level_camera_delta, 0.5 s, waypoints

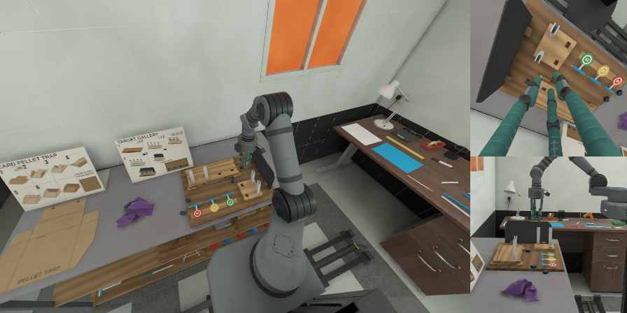R 61 704 600, -1 100 0, 8 0 -100, 33. Base. Camera 921, 0 73 68, 100 0 0

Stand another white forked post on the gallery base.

R550534494500468500500 B500500500
